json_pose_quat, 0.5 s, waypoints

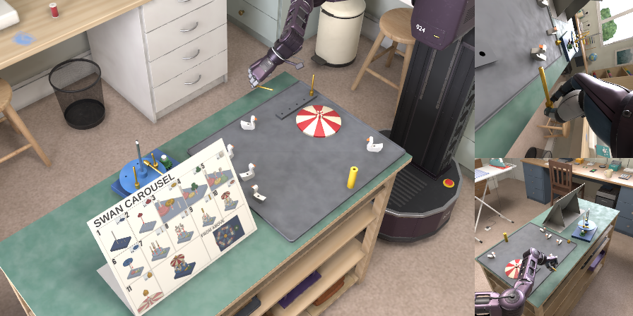R 611 -325 881, 5 -45 -89, 99 10 0, 3, tips 13 28 104, 14 50 106, 6 38 52, -8 35 47, -18 35 43. Base. Camera 1706 768 2197, -46 -49 -74, -73 68 0
{"arm": {"position": [0.611, -0.325, 0.881], "rotation": [0.173, 0.650, 0.723, -0.157], "gripper": 0.003, "thumb": [0.013, 0.028, 0.104], "index": [0.014, 0.050, 0.106], "middle": [0.006, 0.038, 0.052], "ring": [-0.008, 0.035, 0.047], "little": [-0.018, 0.035, 0.043]}, "base": [0.000, 0.000, 0.000]}

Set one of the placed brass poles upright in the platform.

{"arm": {"position": [0.620, -0.296, 0.914], "rotation": [0.034, 0.693, 0.720, -0.033], "gripper": 0.000, "thumb": [0.014, 0.039, 0.102], "index": [0.015, 0.038, 0.102], "ring": [-0.009, 0.035, 0.047], "little": [-0.018, 0.035, 0.042]}}
